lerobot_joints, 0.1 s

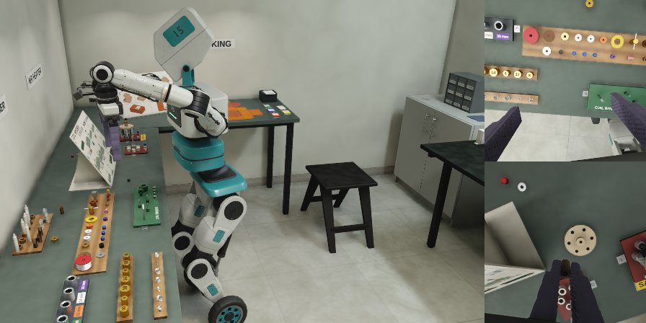R joints 87 86 -72 82 -89 108 -138, 369 -573 174, -5 5 -100, -71 -71 0, 14. L joints 139 48 -119 68 -64 110 -163, 474 393 368, 0 0 -100, 0 -100 0, 128. Torso joints 329. Base. Camera 662 1777 899, -40 -83 -39, -90 43 1
{"right_j1.pos": 87.1, "right_j2.pos": 85.5, "right_j3.pos": -72.2, "right_j4.pos": 82.5, "right_j5.pos": -89.4, "right_j6.pos": 107.8, "right_j7.pos": -137.7, "right_grip.pos": 11, "left_j1.pos": 138.9, "left_j2.pos": 47.6, "left_j3.pos": -118.8, "left_j4.pos": 68.3, "left_j5.pos": -64.1, "left_j6.pos": 110.3, "left_j7.pos": -162.8, "left_grip.pos": 100, "t1.pos": 328.7, "forward.pos": 0.0, "left.pos": 0.0, "turn_left.pos": 0.0}

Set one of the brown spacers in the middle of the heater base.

{"right_j1.pos": 85.8, "right_j2.pos": 94.7, "right_j3.pos": -71.5, "right_j4.pos": 95.1, "right_j5.pos": -84.8, "right_j6.pos": 107.5, "right_j7.pos": -133.6, "right_grip.pos": 10, "left_j1.pos": 138.9, "left_j2.pos": 47.6, "left_j3.pos": -118.8, "left_j4.pos": 68.3, "left_j5.pos": -64.1, "left_j6.pos": 110.3, "left_j7.pos": -162.8, "left_grip.pos": 100, "t1.pos": 328.7, "forward.pos": 0.0, "left.pos": 0.0, "turn_left.pos": 0.0}
